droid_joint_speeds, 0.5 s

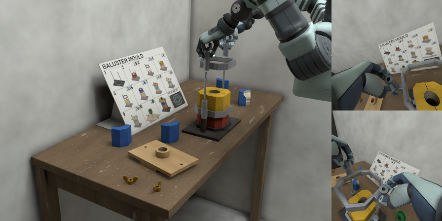R joints 130 65 69 126 43 -8 -19, 447 -125 317, -12 58 -81, 98 22 1, 14, tips 12 26 104, 19 53 105, 5 53 105, -8 36 47. L joints 147 14 67 125 70 -3 52, 446 50 318, 16 -27 -95, -87 -50 -1, 14, tips 13 -26 104, 20 -54 105, 4 -52 105, -8 -36 46. Torso joints 751. Base. Camera -103 1221 598, 49 -79 -36, -85 -53 0

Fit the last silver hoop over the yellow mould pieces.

[-0.06, 0.01, -0.04, 0.02, -0.06, 0.06, -0.04, 1.00, -0.003, 0.001, 0.000, 0.000, 0.000, 0.000, 0.000, 0.000, 0.000, 0.000, 0.000, 0.000, -0.05, -0.03, -0.03, 0.03, -0.02, 0.07, 0.05, 1.00, 0.000, 0.000, 0.000, 0.000, 0.000, 0.000, 0.000, 0.000, 0.000, 0.000, 0.000, 0.000, 0.000, 0.000, 0.000, 0.000]
